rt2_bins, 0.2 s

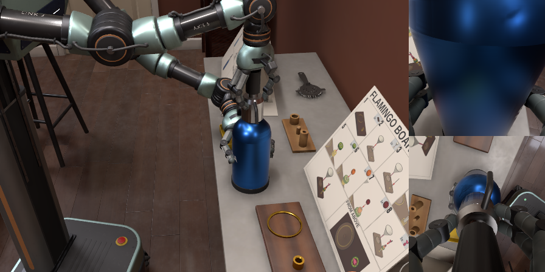R 673 -64 267, 0 0 -100, -81 -59 0, 43, tips 0 -31 145, 12 28 146, -12 31 146. L 673 -60 94, 44 -86 -26, -89 -46 0, 92, tips 0 57 145, 12 -52 147, -12 -53 147. Base. Camera 747 -961 815, -17 79 -59, 98 19 -3

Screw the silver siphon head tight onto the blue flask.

0 127 128 128 127 127 108 198 128 128 128 128 128 128 128 128 128 128 128 128 128 128 128 98 128 128 128 128 128 128 128 128 128 128 128 128
